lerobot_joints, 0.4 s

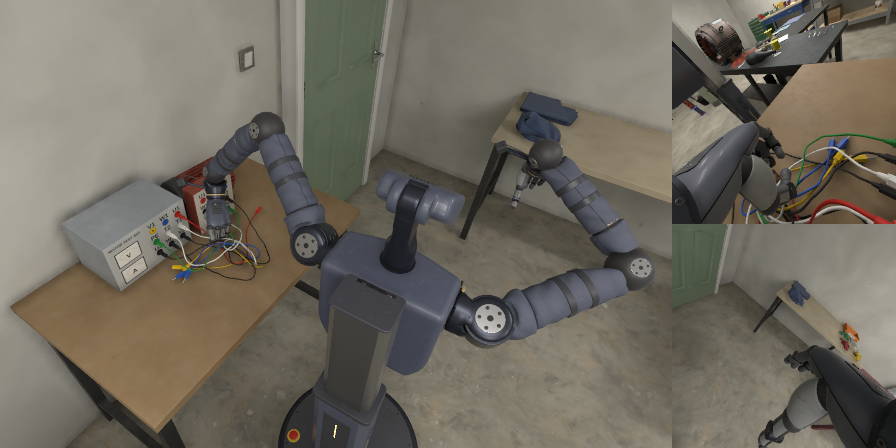R joints 119 47 -78 106 -94 97 -122, 506 -186 397, 0 0 -100, 100 0 0, 96, tips 15 -12 123, 21 106 124, 4 106 125, -13 107 122, -28 104 102. L joints 146 43 113 92 -9 68 -17, 89 632 112, -17 13 -98, 63 78 -1, 7, tips 18 -31 106, 18 -63 108, 7 -43 74, -10 -40 66, -21 -39 59. Torso joints 657. Base. Camera -583 -149 1107, 66 32 -68, 49 -87 7
{"right_j1.pos": 118.5, "right_j2.pos": 46.8, "right_j3.pos": -78.3, "right_j4.pos": 105.7, "right_j5.pos": -94.1, "right_j6.pos": 96.9, "right_j7.pos": -121.9, "right_grip.pos": 100, "right_thumb_x.pos": 14.9, "right_thumb_y.pos": -12.1, "right_thumb_z.pos": 123.1, "right_index_x.pos": 21.1, "right_index_y.pos": 105.7, "right_index_z.pos": 124.2, "right_middle_x.pos": 3.9, "right_middle_y.pos": 106.3, "right_middle_z.pos": 125.3, "right_ring_x.pos": -12.5, "right_ring_y.pos": 106.7, "right_ring_z.pos": 121.6, "right_little_x.pos": -28.1, "right_little_y.pos": 104.4, "right_little_z.pos": 102.2, "left_j1.pos": 146.4, "left_j2.pos": 43.1, "left_j3.pos": 112.7, "left_j4.pos": 92.1, "left_j5.pos": -8.6, "left_j6.pos": 67.9, "left_j7.pos": -17.1, "left_grip.pos": 7, "left_thumb_x.pos": 17.6, "left_thumb_y.pos": -31.4, "left_thumb_z.pos": 106.4, "left_index_x.pos": 17.8, "left_index_y.pos": -62.7, "left_index_z.pos": 108.1, "left_middle_x.pos": 6.5, "left_middle_y.pos": -43.3, "left_middle_z.pos": 74.0, "left_ring_x.pos": -9.8, "left_ring_y.pos": -40.0, "left_ring_z.pos": 66.2, "left_little_x.pos": -21.3, "left_little_y.pos": -39.1, "left_little_z.pos": 59.5, "t1.pos": 656.7, "forward.pos": 0.0, "left.pos": 0.0, "turn_left.pos": 0.0}

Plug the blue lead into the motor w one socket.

{"right_j1.pos": 118.6, "right_j2.pos": 46.7, "right_j3.pos": -78.2, "right_j4.pos": 105.6, "right_j5.pos": -94.0, "right_j6.pos": 97.0, "right_j7.pos": -121.9, "right_grip.pos": 100, "right_thumb_x.pos": 14.9, "right_thumb_y.pos": -12.0, "right_thumb_z.pos": 123.1, "right_index_x.pos": 21.1, "right_index_y.pos": 105.6, "right_index_z.pos": 124.2, "right_middle_x.pos": 3.9, "right_middle_y.pos": 106.3, "right_middle_z.pos": 125.3, "right_ring_x.pos": -12.6, "right_ring_y.pos": 106.7, "right_ring_z.pos": 121.6, "right_little_x.pos": -28.2, "right_little_y.pos": 104.3, "right_little_z.pos": 102.2, "left_j1.pos": 140.9, "left_j2.pos": 48.4, "left_j3.pos": 118.8, "left_j4.pos": 85.3, "left_j5.pos": -8.6, "left_j6.pos": 68.5, "left_j7.pos": -15.2, "left_grip.pos": 7, "left_thumb_x.pos": 17.6, "left_thumb_y.pos": -31.4, "left_thumb_z.pos": 106.3, "left_index_x.pos": 18.2, "left_index_y.pos": -62.2, "left_index_z.pos": 108.4, "left_middle_x.pos": 6.5, "left_middle_y.pos": -43.4, "left_middle_z.pos": 74.2, "left_ring_x.pos": -9.8, "left_ring_y.pos": -40.0, "left_ring_z.pos": 66.3, "left_little_x.pos": -21.1, "left_little_y.pos": -39.1, "left_little_z.pos": 59.6, "t1.pos": 655.8, "forward.pos": 0.1, "left.pos": 0.0, "turn_left.pos": 0.0}
